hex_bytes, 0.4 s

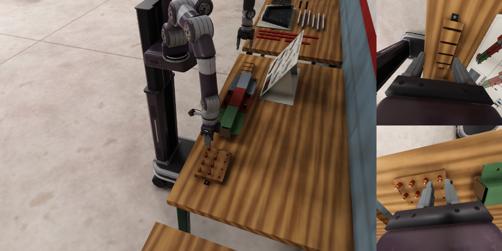R 73 888 851, 1 100 0, 36 -1 93, 29. L 335 822 1595, 0 100 0, 93 1 -36, 68. Base. Camera 1855, -2 68 73, 100 2 0

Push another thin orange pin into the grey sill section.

8037FF84E800800800B1A800800800800800800477800800800
